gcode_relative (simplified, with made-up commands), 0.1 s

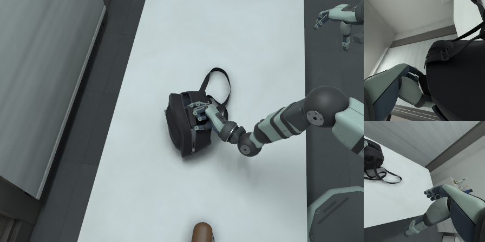R 523 45 382, 0 0 -100, 100 0 0, 81, tips 13 -10 103, 18 89 104, 3 90 105, -11 90 102. L 655 422 168, 65 65 -40, -73 37 -58, 34, tips 12 -8 104, 13 -70 105, 5 -38 53, -9 -36 47. Camera 221 711 1108, 41 -24 -88, -59 -81 -6

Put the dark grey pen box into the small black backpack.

T2 G91 G1 X0.9 Y1.3 Z-9.5 A-2.5 B-2.0 C-0.9 S18.5
T2 M100 (thumb) -0.1 -1.2 -0.4
T2 M100 (index) 0.3 1.7 -0.4
